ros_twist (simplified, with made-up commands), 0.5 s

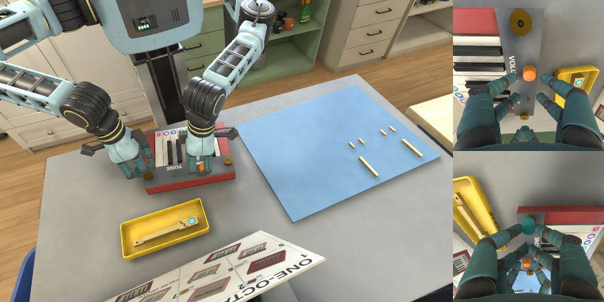R 488 -196 103, 5 20 -98, -96 28 0, 15, tips 19 -15 131, 19 16 131, -19 5 129, -19 -5 129. L 530 -73 82, -5 -20 -98, 96 -27 0, 35, tips 18 26 131, 19 -25 131, -19 -21 130, -19 21 130. Base. Camera 922 -153 630, -57 24 -79, 45 89 -5

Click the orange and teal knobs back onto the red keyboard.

right_twist: {linear: {x: 0.016, y: 0.043, z: -0.002}, angular: {x: 0.00, y: 0.00, z: 0.00}}
right_gripper: {position: 0.000}
right_thumb: {thumb_x: 0.000, thumb_y: 0.000, thumb_z: 0.000}
right_index: {index_x: 0.000, index_y: 0.000, index_z: 0.000}
right_middle: {middle_x: 0.000, middle_y: 0.000, middle_z: 0.000}
right_ring: {ring_x: 0.000, ring_y: 0.000, ring_z: 0.000}
left_twist: {linear: {x: -0.044, y: 0.192, z: 0.065}, angular: {x: 0.00, y: 0.00, z: 0.00}}
left_gripper: {position: 0.035}
left_thumb: {thumb_x: 0.000, thumb_y: 0.000, thumb_z: 0.000}
left_index: {index_x: 0.000, index_y: 0.000, index_z: 0.000}
left_middle: {middle_x: 0.000, middle_y: -0.003, middle_z: 0.000}
left_ring: {ring_x: 0.000, ring_y: 0.000, ring_z: 0.000}
cmd_vel: {linear: {x: 0.000, y: 0.000}, angular: {z: 0.000}}
